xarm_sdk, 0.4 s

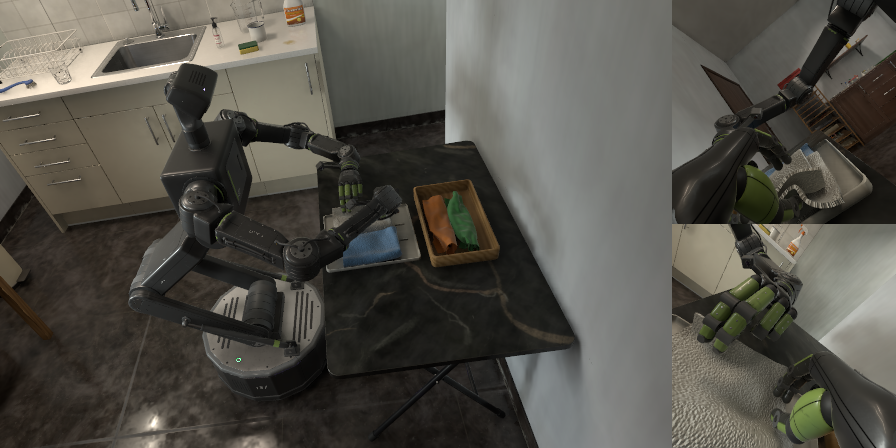R 529 -30 34, 0 21 -98, 0 98 21, 12, tips 15 33 124, 24 60 125, 6 61 126, -10 40 66, -22 39 59. L 417 -16 50, -1 -72 -69, 0 69 -72, 40, tips 15 -19 124, 24 -74 125, 6 -75 125, -10 -40 66, -21 -39 59. Base. Camera 525 -1177 1029, -10 74 -66, 99 0 -15
right.set_servo_cartesian([528.7, -30.1, 33.8, 167.7, 0.1, 179.8])
right.set_gripper_position(109)
right.move_thumb(14.9, 33.1, 123.9)
right.move_index(23.6, 60.3, 125.2)
right.move_middle(6.4, 60.6, 125.7)
right.move_ring(-10.0, 40.1, 66.0)
right.move_little(-21.6, 39.3, 59.1)
left.set_servo_cartesian([416.9, -16.0, 50.5, -133.6, -0.3, 179.6])
left.set_gripper_position(354)
left.move_thumb(15.2, -19.5, 124.3)
left.move_index(23.8, -74.3, 125.3)
left.move_middle(6.3, -74.5, 125.3)
left.move_ring(-9.8, -40.5, 65.6)
left.move_little(-21.5, -38.9, 59.2)
base.move(0.0, 0.0, 0.0)

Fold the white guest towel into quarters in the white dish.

right.set_servo_cartesian([529.1, -30.0, 32.7, 167.7, 0.1, 179.8])
right.set_gripper_position(132)
right.move_thumb(14.1, 30.6, 124.4)
right.move_index(23.8, 59.9, 125.3)
right.move_middle(6.6, 60.0, 125.0)
right.move_ring(-10.1, 40.2, 66.0)
right.move_little(-21.2, 39.5, 59.1)
left.set_servo_cartesian([399.1, -14.3, 51.1, -133.6, -0.3, 179.6])
left.set_gripper_position(353)
left.move_thumb(15.4, -19.6, 124.3)
left.move_index(23.7, -74.6, 125.3)
left.move_middle(6.3, -74.6, 125.3)
left.move_ring(-9.8, -40.5, 65.8)
left.move_little(-21.1, -39.0, 59.0)
base.move(0.0, -0.2, 0.0)
